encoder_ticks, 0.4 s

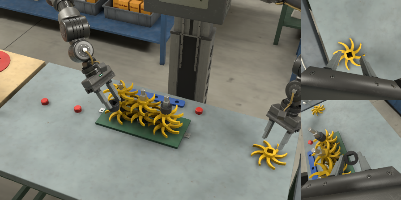R joints 92 27 -102 77 -43 18 -107, 659 -91 1017, 16 60 -79, 97 -26 0, 40. L joints 94 64 -114 90 -49 3 -95, 559 471 927, 29 -18 -94, -54 -84 0, 57. Torso joints 792. Base. Camera 1608 386 1932, -72 -25 -65, -34 94 1
3094,2351,888,2922,1555,2258,826,40,3113,2771,752,3074,1488,2087,967,57,792,0,0,2048

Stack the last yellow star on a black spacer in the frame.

3137,2357,938,3101,1514,2196,932,1,3113,2771,752,3074,1487,2086,967,57,792,0,0,2048
